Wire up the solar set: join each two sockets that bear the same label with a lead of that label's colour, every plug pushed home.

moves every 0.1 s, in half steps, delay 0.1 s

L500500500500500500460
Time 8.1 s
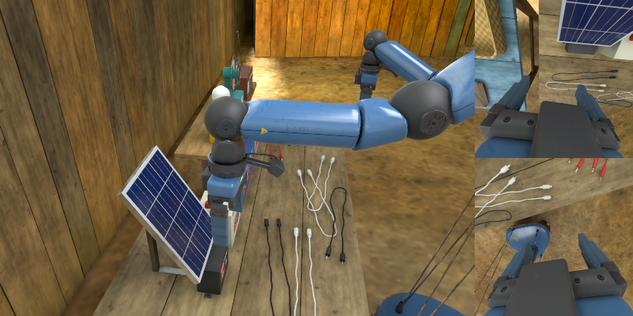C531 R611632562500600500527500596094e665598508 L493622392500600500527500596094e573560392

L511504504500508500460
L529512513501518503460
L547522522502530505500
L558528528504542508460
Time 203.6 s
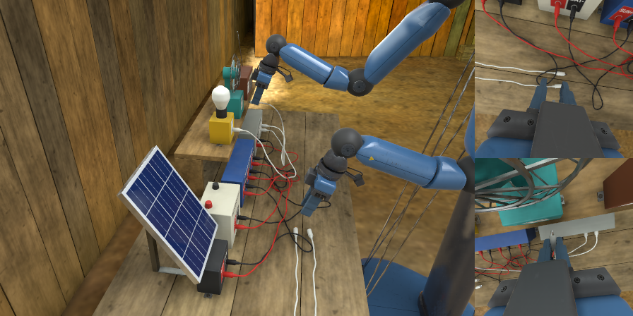C531 R514637586470595505517500599012e604608560 L544662454466594506518500598028e642622438

R480504490
R481502499
R484500503
R484498503
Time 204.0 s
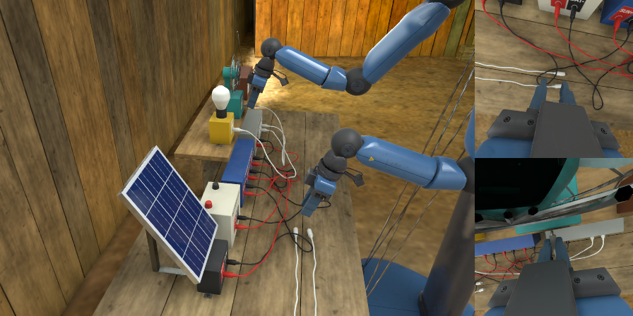C531 R509639582470595505517500599012e601606559 L544662454466594506518500598028e642622438

R487498501
R491498501
hold
hold
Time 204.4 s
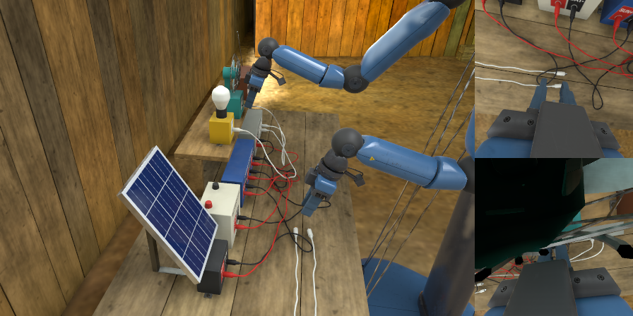C531 R507639583471596505517500599012e599604560 L545662454466594506518500598028e642622438

R484496503
R475494506
R470492506
R466492506
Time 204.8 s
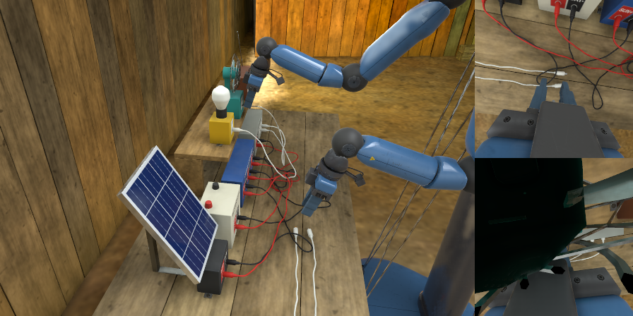C531 R506639583472596505517500599012e597603560 L545662454466594506518500598028e642622438

R468494505
R475496506
R493500502
R509502499
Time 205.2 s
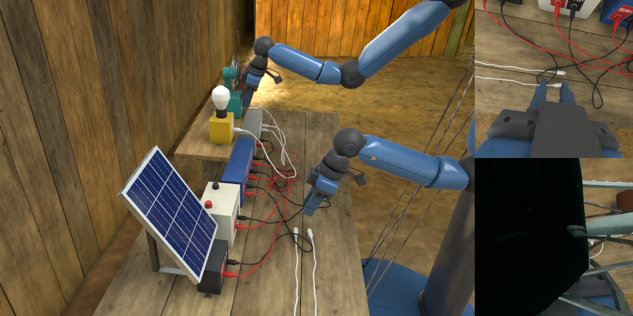C531 R505638583473596504517500599012e595601561 L545662454466594506518500598028e642622438

R511502498
hold
hold
hold
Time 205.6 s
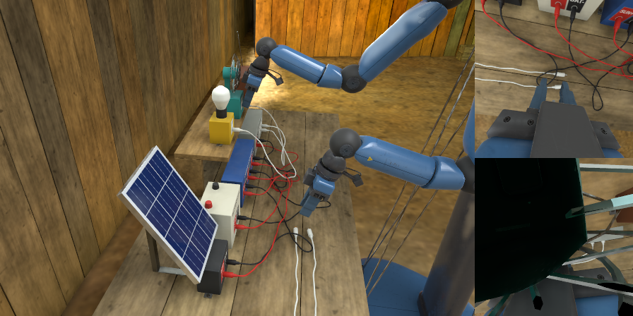C531 R505638583469595505517500599012e598604560 L544663454467594506518500598028e641622438

R503498499500500500500 B500500500
hold
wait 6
R503498499500500500516 L502500501500502500500
L506504502500510500500
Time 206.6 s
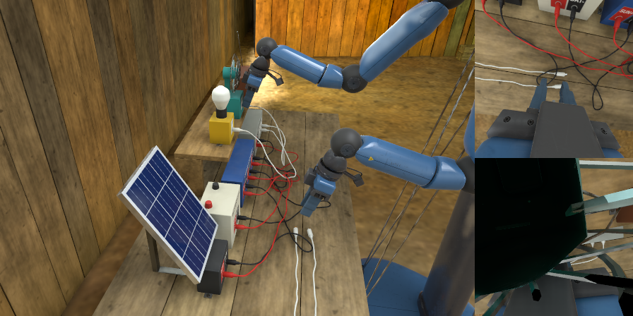C531 R505638583469595506517500598012e598604560 L544662454466594506518500598028e641622438

L507508505500522500500
L507512505500534500500
L507516505501542498500
R500500500 L507516505501546498500
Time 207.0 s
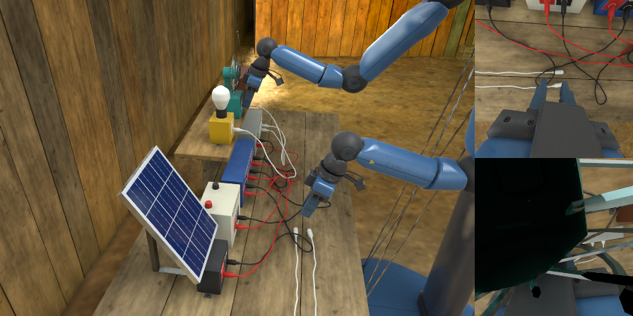C531 R505638583469595506517500598027e598604560 L545664455468594511534500594028e642622438

L507514505500550500500
L507514505498550499500
R502494501 L507514505498550499500
R515474499501500498500 L508514503498550499500
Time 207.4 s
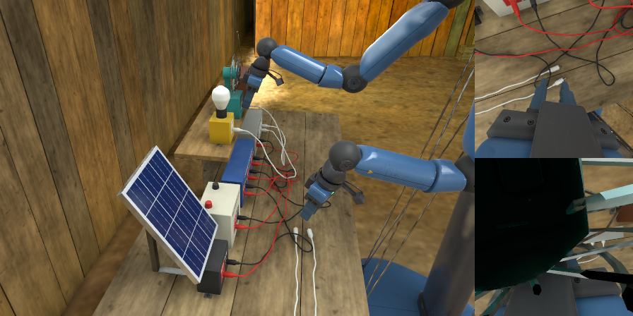C531 R505638583469595506517500598028e598604560 L547668456475594522566500575028e640622439

R534458495 L508512503498550499500
R567466493 L508512503500550500500
R596484493 L510514502500548500500
R615504495 L510514502498548499500
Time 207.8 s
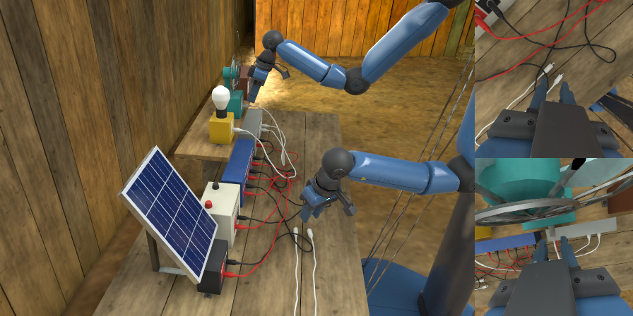C531 R513632582470595506517499598028e602607559 L548671457486595529590500545028e636623439

R623518496499498502500 L510516502498548499500
R625526497 L508518503498540499500
R622526498500500500500 L506516502498530499500
R620526498500500500500 L506516500500516500500
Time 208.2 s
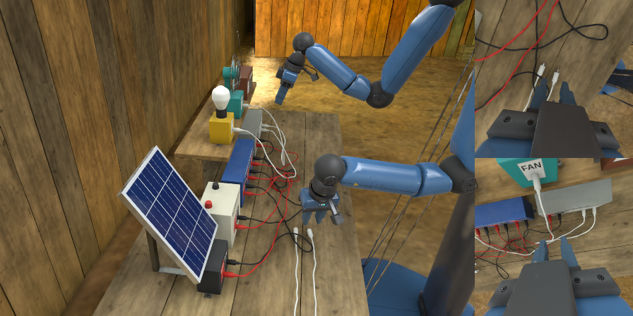C531 R539634582468595506516500599028e624618555 L550675457496595531599500511028e632623439

R617526496 L504516500
R595520497500500500500 L504510501500500500500
R569514498 L502502501
R537508499
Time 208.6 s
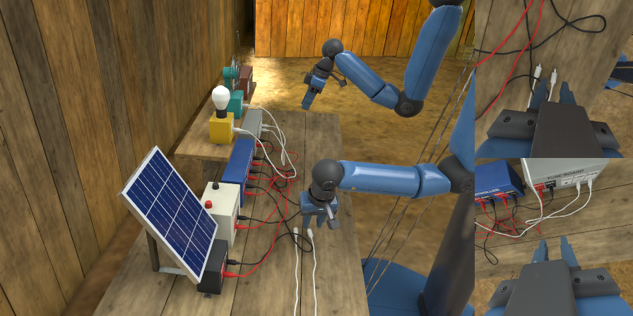C531 R564639581467594506516500599028e646623548 L551678457499595531600500504028e632623439

hold
hold
hold
hold
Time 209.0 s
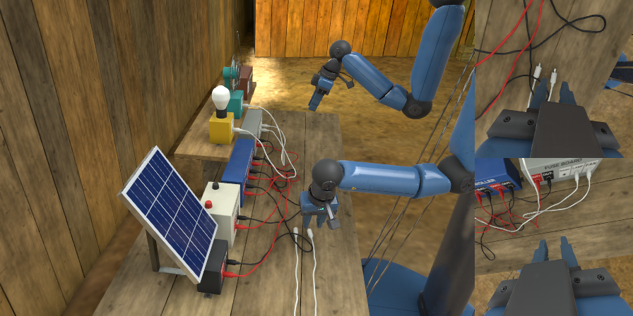C531 R568640581467594506516500599028e650623546 L551678457499595531600500504028e632623439

R502500501
hold
hold
L501516503500500500490
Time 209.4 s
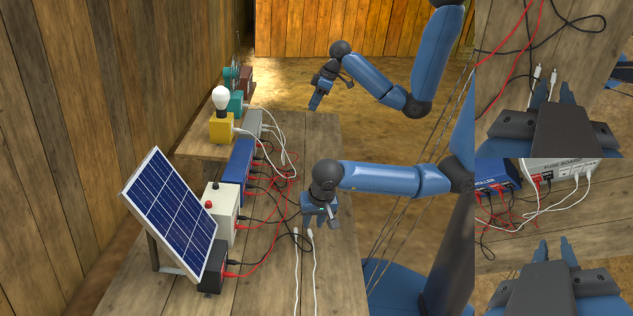C531 R568640581467594506516500599028e650623546 L551678457499595531600500504028e632623439

L502532505
L500522504
L499508502
L502518501
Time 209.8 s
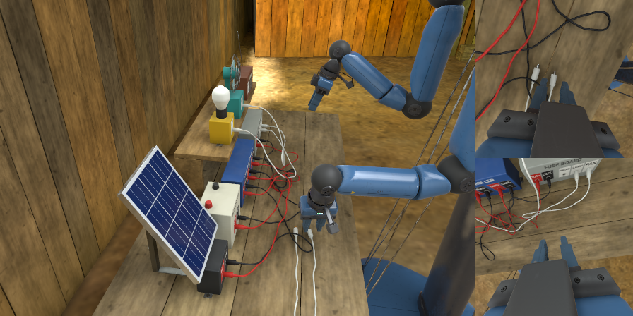C531 R568640581468594506516500599028e650623546 L551682458499595531600500504028e632623439

L501532503
L499530502
L500522500
hold
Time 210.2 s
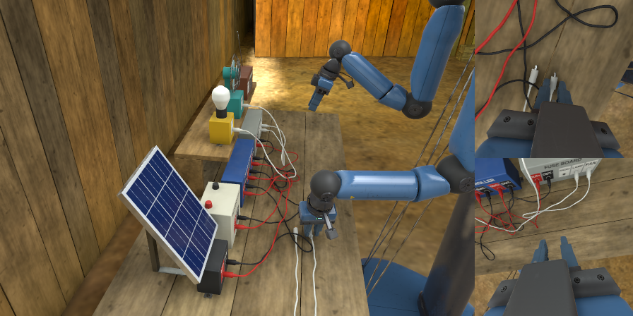C531 R568640581467594506516500599028e650623546 L551688458499595531600500504018e631623439

L500502500
L500500500499500502482
hold
hold
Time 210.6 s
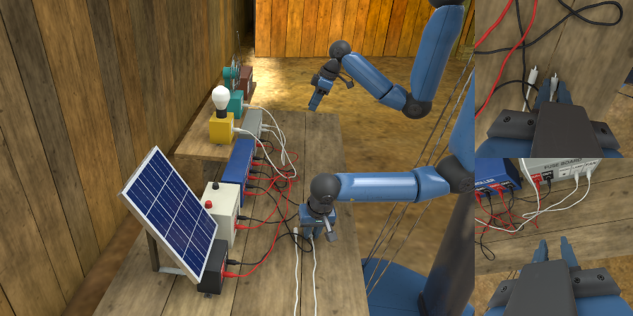C531 R568640581467594506516500599028e650623546 L551689458498595531600500504018e631623439

hold
hold
hold
L506472500501498498500
L515442506501490498500
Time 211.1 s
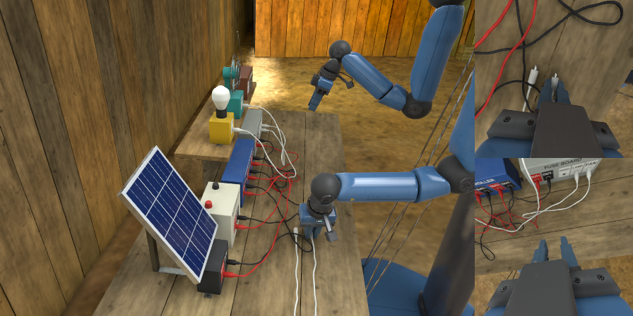C531 R568640581468594506516500599028e650623546 L551689458499595531600500504012e631623439

L521418523500474500500
L526406546500460500500
L525424571501450498500
L520450590501446498500
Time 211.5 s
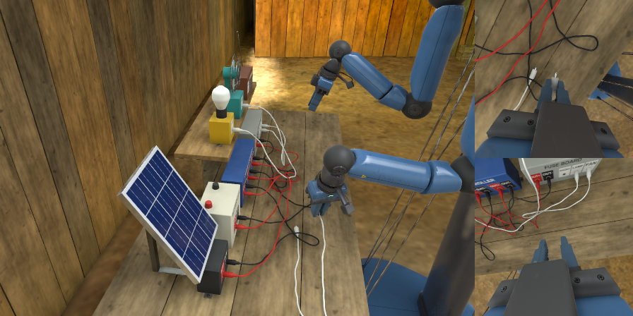C531 R568640581467594506516500599028e650623546 L556671465491595529596500527012e639623439

L515476599501444498500
L510492600502444501500
L508498599502444501500
L508500599502444501500
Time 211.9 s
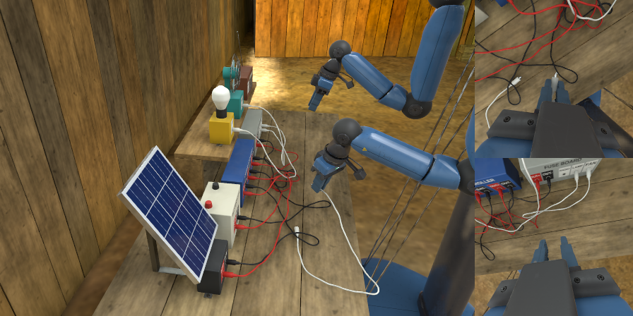C531 R568640581468594506516500599028e650623546 L559666487480595523576500565012e640622436

L509500602502444501500
L510500606502446501500
L512500611501446498500
L513498609501450498500
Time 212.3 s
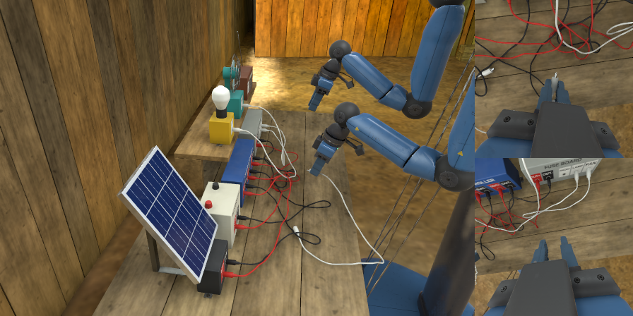C531 R568640581467594506516500599028e650623546 L561666510472595513542500591012e631623441

L511498591502462501500
L509500567502474501500
L504500536
L501498509
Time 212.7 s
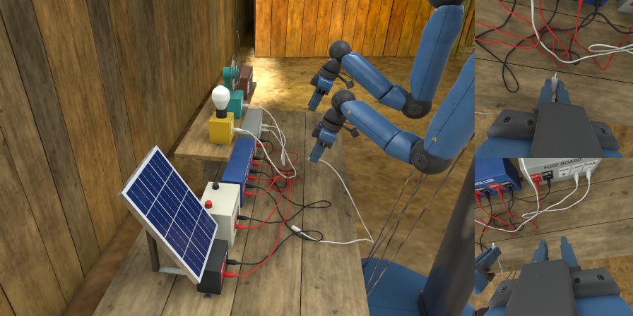C531 R568641581468594506516500599028e650623546 L563666529469595505518500598012e623620456

L501498498
hold
hold
hold
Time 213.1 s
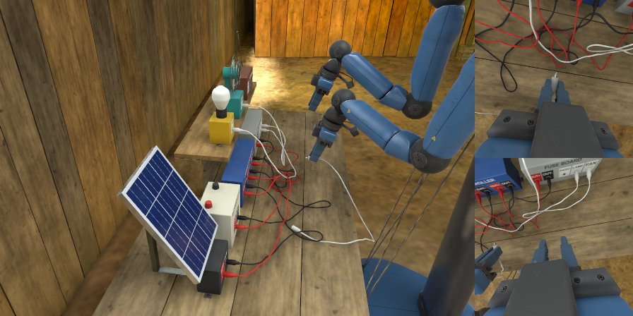C531 R568640581467594506516500599028e650623546 L563666529469595506518500598012e622620457

L500500500500498500500
B500497500
B500491500
B500484500
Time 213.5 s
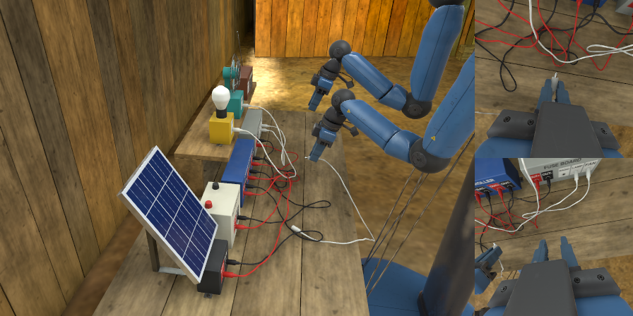C531 R568640582468594506516500599028e650623546 L563666529469595506517500599012e622620458

B500477500
B500471500
B499465500
B499459501
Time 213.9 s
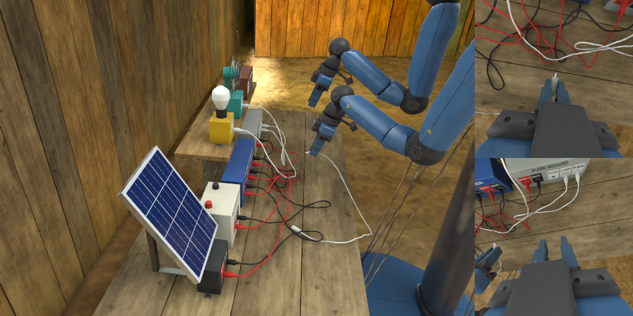C531 R570640593468594506516500599028e652623556 L565666540469595506517500599012e624620467

B500455501
B500452500
B499450500
B499448501
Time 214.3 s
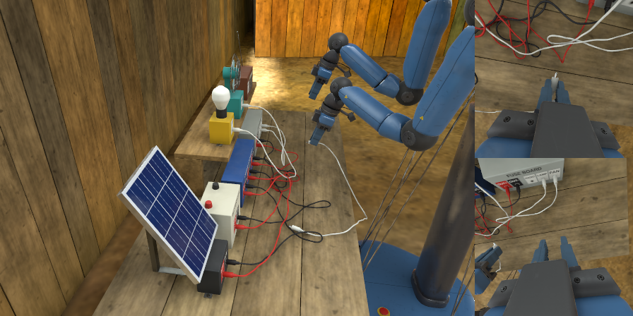C531 R574640613468594506516500599028e655623575 L569666560469595506517500599012e627620487

B500446501
B500446500
B500447500
B499449500
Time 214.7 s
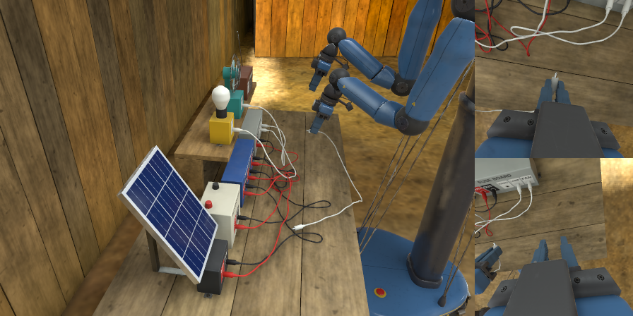C531 R578640637467594505516500599028e660623599 L573666584469595505517500599012e632620510

B499452500
B500456500
B500460501
B500465501
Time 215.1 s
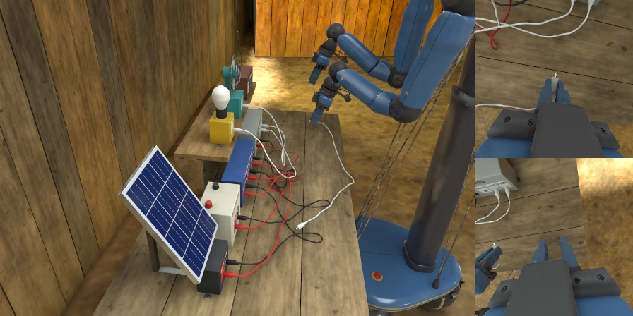C531 R582641658467594505516500599028e663623620 L577666605469595505516500599012e635620532

B500471500
B500478500
B500484500
B500491500
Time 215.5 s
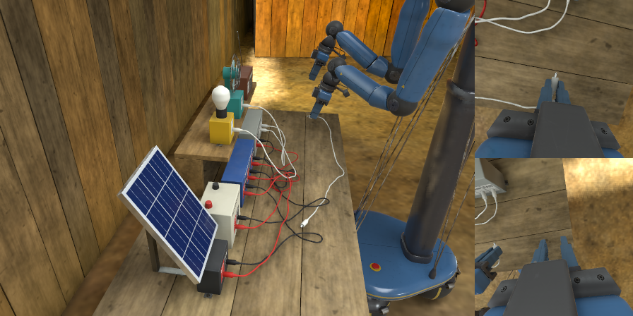C531 R584641670467594505516500599028e666623634 L579666617469595505516500599012e638620545

hold
hold
L474500497
L445504499
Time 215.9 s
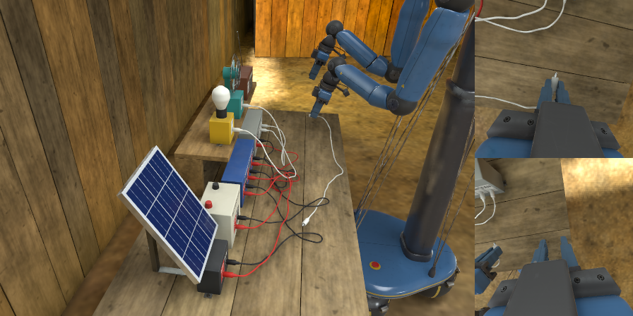C531 R584640670467594505516500599028e666623636 L578666618469595505516500599012e638620547

L416506501
L395508502
L385510500
L385512500
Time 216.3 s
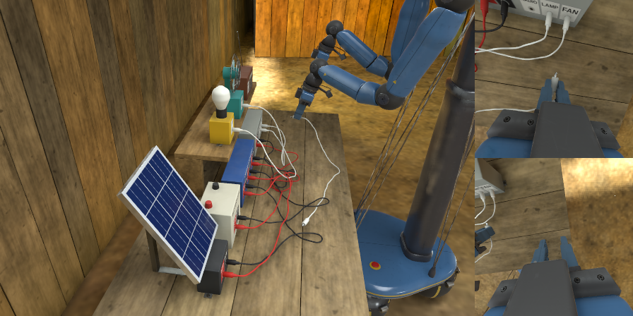C531 R584641671467594505516500599028e666623636 L558668618470595505516500599012e629617553

L399514501
L422514503500502500500
L452512504
L475508504
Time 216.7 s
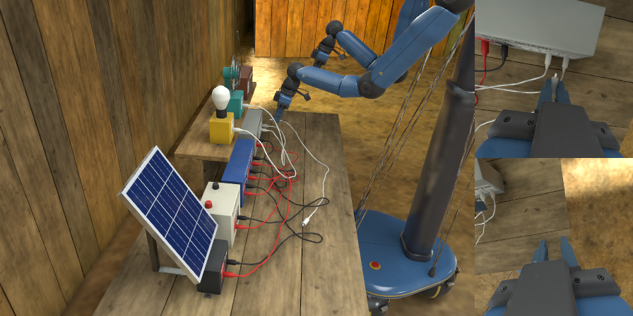C531 R584640670467594506516500599028e666623636 L537671618470595505517500599012e615610561

L491504501
hold
hold
hold
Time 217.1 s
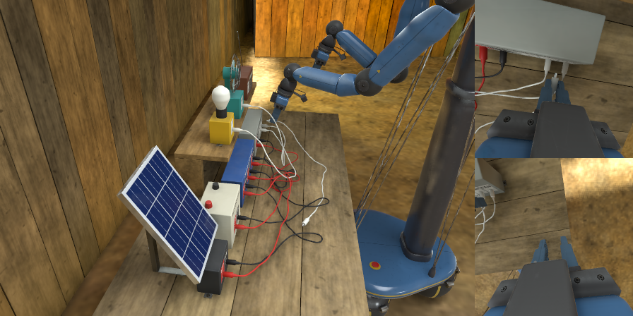C531 R584640671467594505516500599028e666623636 L536672618470595505517500599012e612608562

hold
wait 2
L501500503
hold
hold
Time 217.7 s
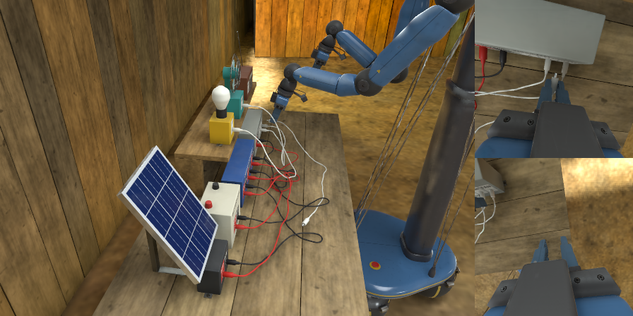C531 R584640671467594505516500599028e666623636 L536672619470595505517500599012e612608562

hold
L493512478
L487526455
L485534443
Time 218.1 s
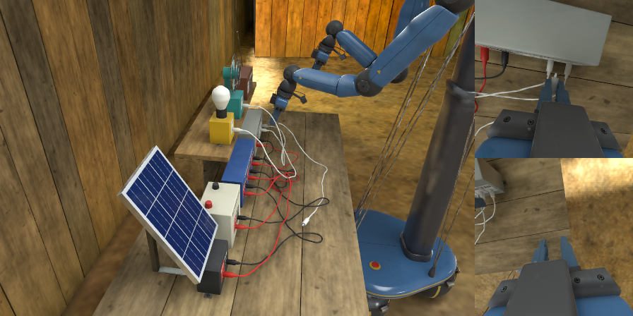C531 R584641671467594505516500599028e666623636 L535674615470595505517500599012e612608561

L480532444
L477526458500498500500
L474514478
L477506494
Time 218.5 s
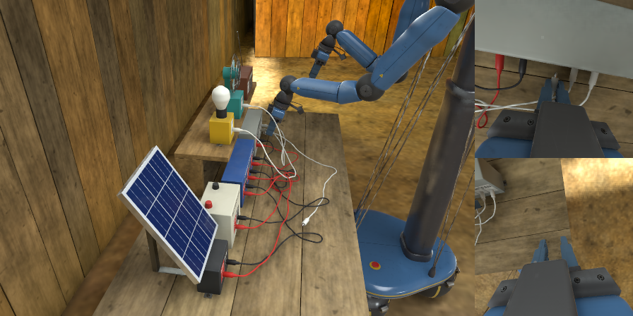C531 R584640670467594505516500599028e666623636 L530681605470595505516500599012e612610556

L482502502
L484498503
L487498501
L490498503
